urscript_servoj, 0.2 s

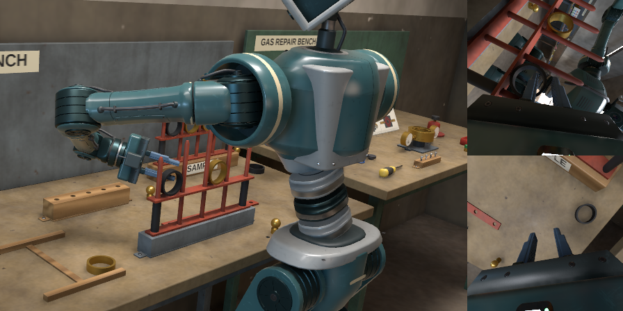R joints 69 68 -77 71 -84 70 -45, 511 -478 153, 18 18 -97, 70 -71 0, 34. L joints 78 43 -110 85 -18 85 -18, 334 112 202, -71 -68 -20, -1 -27 96, 26. Torso joints 433. Base. Camera -728 1134 700, 62 -73 -29, -73 -67 12
servoj([1.1961, 1.1867, -1.3438, 1.2398, -1.4744, 1.2238, -0.7843]) # right
rq_move(175) # right
servoj([1.3536, 0.7463, -1.9164, 1.4772, -0.3114, 1.4880, -0.3103]) # left
rq_move(194) # left
set_torso([0.433])
set_base([0.000, 0.000, 0.0000])

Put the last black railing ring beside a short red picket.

servoj([1.1562, 1.1681, -1.3350, 1.1995, -1.4637, 1.1223, -0.7447]) # right
servoj([1.3602, 0.7440, -1.9084, 1.4088, -0.3070, 1.5569, -0.3179]) # left
set_base([0.000, 0.000, 0.0003])
